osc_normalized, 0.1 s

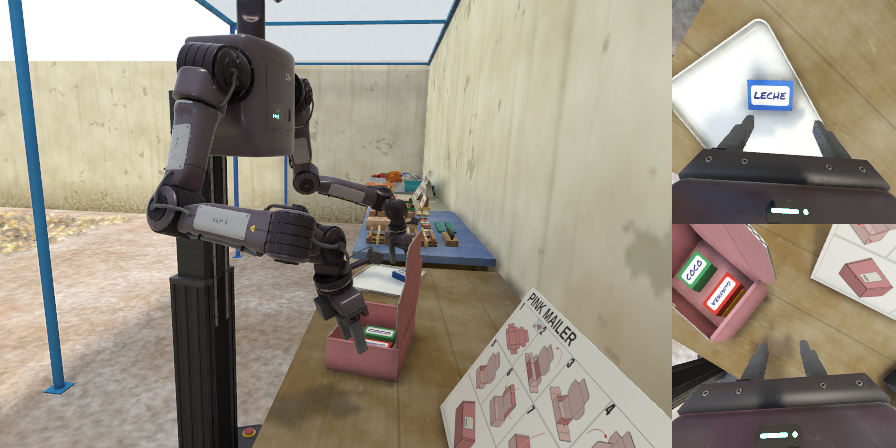R 415 -292 152, 23 28 -93, 69 -73 -5, 45. L 393 506 78, 12 12 -99, 70 -72 0, 85. Base. Camera 587 -1016 520, -28 94 -19, 96 29 2

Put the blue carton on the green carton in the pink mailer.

[0.000, 0.002, 0.001, 0.000, 0.000, 0.000, 0.19, 0.002, 0.073, -0.015, -0.004, 0.001, 0.022, -0.54, 0.000, 0.000, 0.000]
